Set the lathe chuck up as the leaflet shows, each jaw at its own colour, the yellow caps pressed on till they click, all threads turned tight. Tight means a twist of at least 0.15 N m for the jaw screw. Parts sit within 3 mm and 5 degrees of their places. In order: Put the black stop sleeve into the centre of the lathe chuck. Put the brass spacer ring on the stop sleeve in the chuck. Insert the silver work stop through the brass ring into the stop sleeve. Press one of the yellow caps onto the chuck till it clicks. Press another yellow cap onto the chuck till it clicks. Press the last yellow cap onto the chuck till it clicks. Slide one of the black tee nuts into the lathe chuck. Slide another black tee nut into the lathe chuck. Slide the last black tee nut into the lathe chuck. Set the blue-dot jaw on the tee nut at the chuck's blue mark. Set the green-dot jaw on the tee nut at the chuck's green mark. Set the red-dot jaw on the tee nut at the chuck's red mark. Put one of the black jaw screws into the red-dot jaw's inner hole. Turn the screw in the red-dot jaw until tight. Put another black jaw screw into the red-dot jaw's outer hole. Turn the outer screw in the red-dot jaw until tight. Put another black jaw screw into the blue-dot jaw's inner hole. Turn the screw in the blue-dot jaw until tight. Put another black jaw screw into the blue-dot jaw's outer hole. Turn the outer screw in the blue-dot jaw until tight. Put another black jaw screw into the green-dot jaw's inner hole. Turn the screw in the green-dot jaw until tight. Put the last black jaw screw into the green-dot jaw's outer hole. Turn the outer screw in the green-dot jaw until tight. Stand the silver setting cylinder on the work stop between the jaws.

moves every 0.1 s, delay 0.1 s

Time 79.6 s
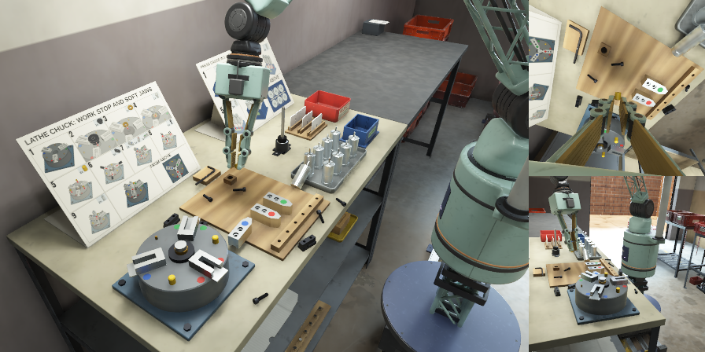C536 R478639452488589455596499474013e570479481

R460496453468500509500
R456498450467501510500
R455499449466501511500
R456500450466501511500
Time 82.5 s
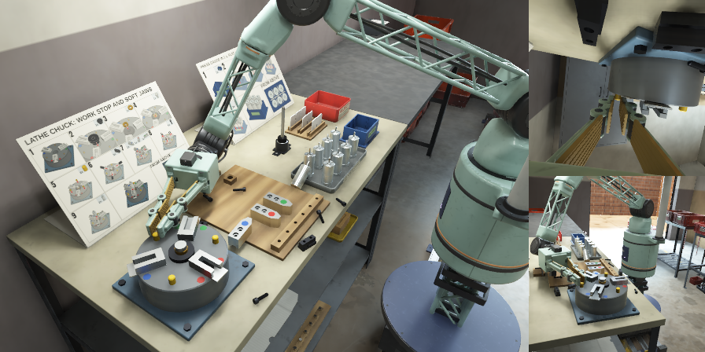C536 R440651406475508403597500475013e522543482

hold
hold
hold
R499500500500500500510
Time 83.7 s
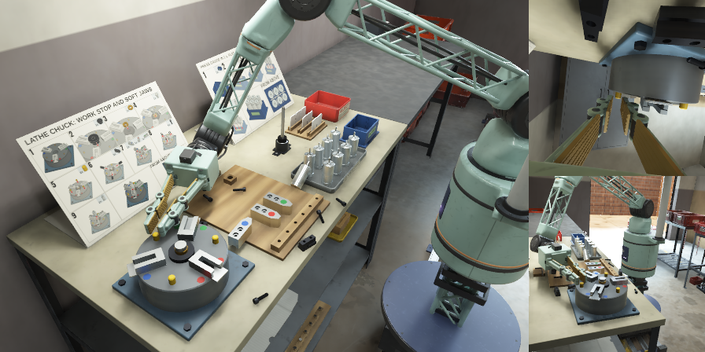C536 R440647407474511404597500474020e524538483

R501495520523504493500
R502498524529504491500
R501505527535505489500
R500508527536506488500
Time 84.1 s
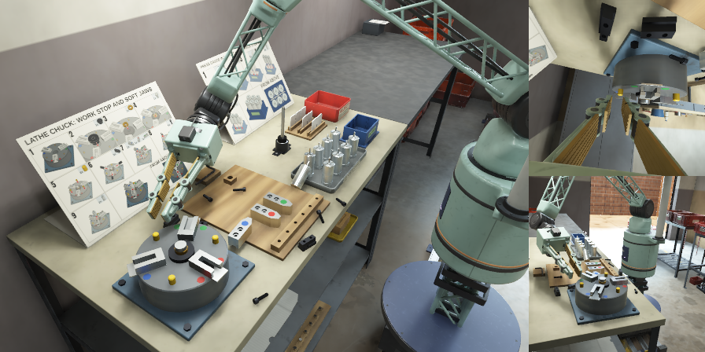C536 R441647417472546416595499468024e537515482

R500505523533506488500
R499506520530505489500
R499505517527504490500
R500504516524504491500
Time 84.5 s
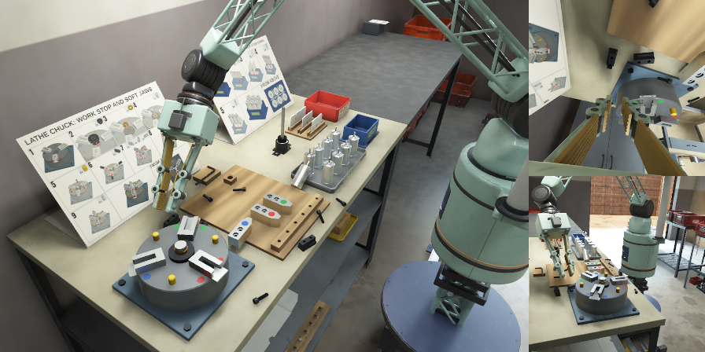C536 R441649426477578441592499462024e546502473

R499504515523504491500
R500504514522504491500
R500505514522504491500
R500506516522504490500
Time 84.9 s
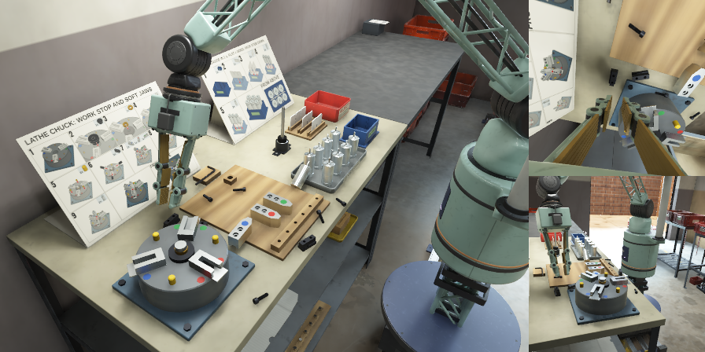C536 R441650431484592463590499457024e548501467

R500509517523504489500
R500515518525505488500
R500518515521504490500
R500519508513502495500
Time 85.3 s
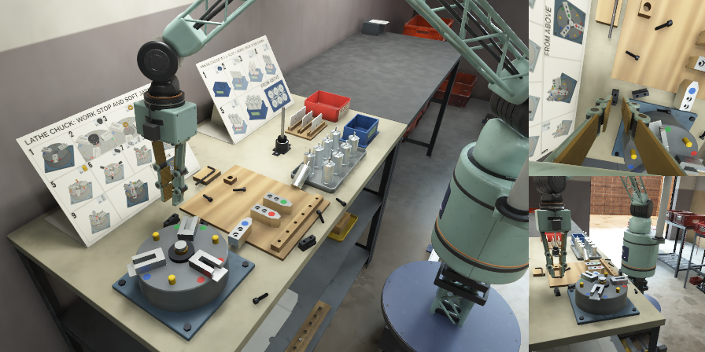C536 R441655439499600495587499451024e542509456

R500514503506501498500
R501508500
hold
R500500500
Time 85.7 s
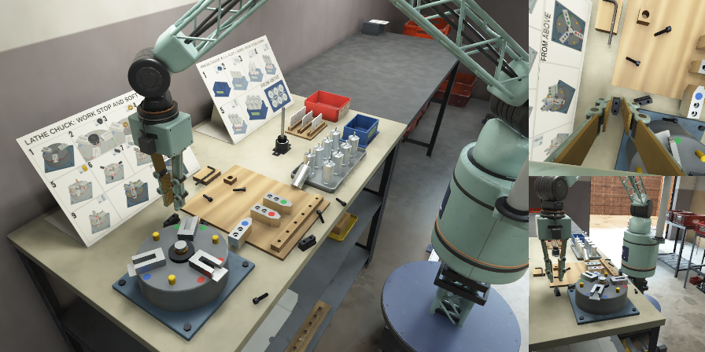C536 R441659440501600499587499450024e540512453

hold
hold
R500501500
R500508500
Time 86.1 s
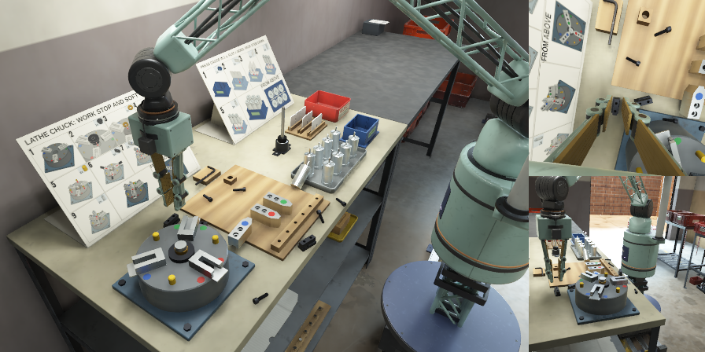C536 R441659440500600500587500450024e540512453

R501515500
R501518500
R501516500
R500514501
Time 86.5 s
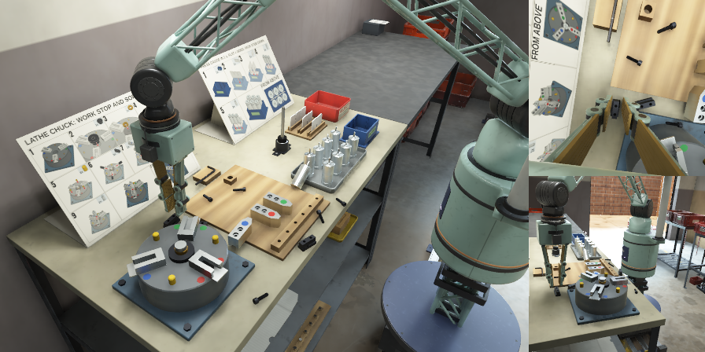C536 R441666440501600500587499450024e538515453

R500511501
R500506500
R500502500500500501476
R500500500
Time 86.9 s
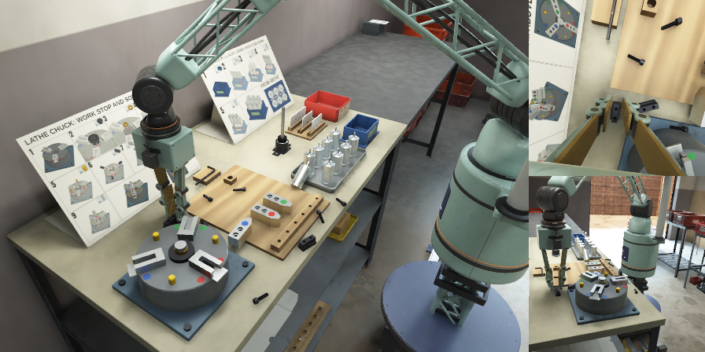C536 R441669440500600500587500450024e537517453

hold
hold
hold
hold
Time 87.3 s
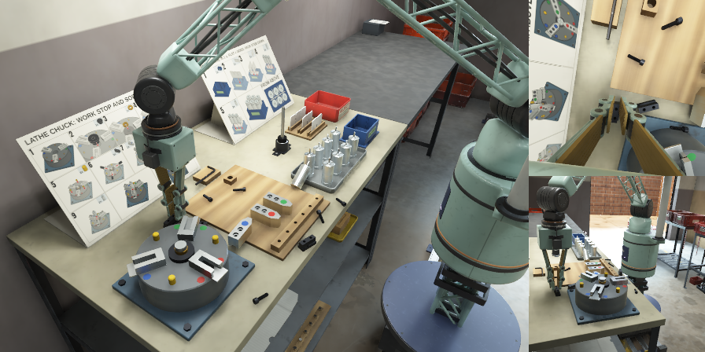C536 R441669440500600500587500450012e537516453

R500498500
R500488500
R501475499500498500500
R504457497500492500500
R509446493500486499500
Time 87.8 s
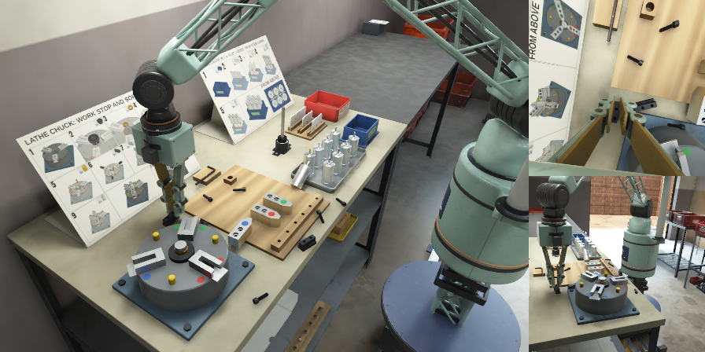C536 R441662440499600500588501452012e541511453

R519445485500479499500
R528455478501476499500
R534477474501478499500
R533496474501482498500
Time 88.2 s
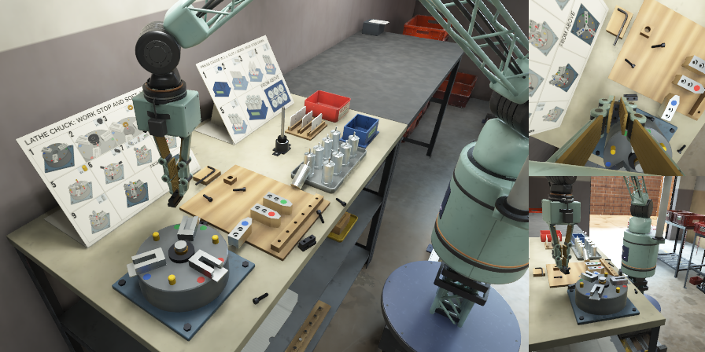C536 R450642433498600500598502480012e553496449

R521513483500489498500
R509517493
R501513500
hold
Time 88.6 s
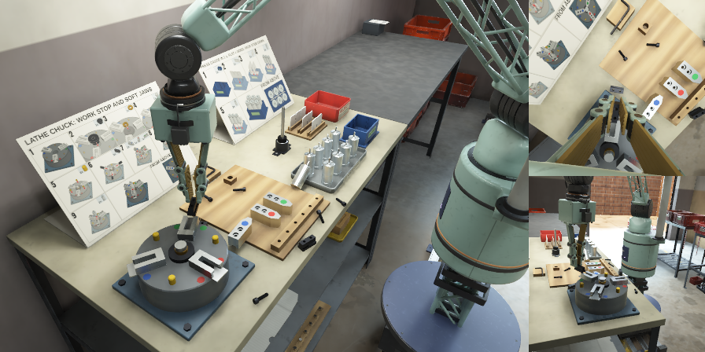C536 R457646427500600501600501493012e554496447

hold
hold
hold
R500501500
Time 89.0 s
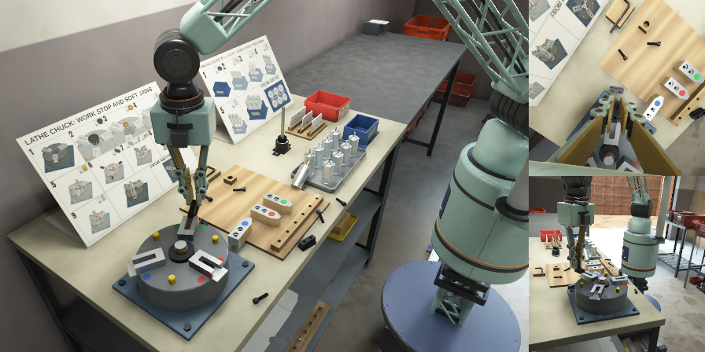C536 R457646427500600500600500493012e554496447

R500503500
R500504500
R500504499
R500502498
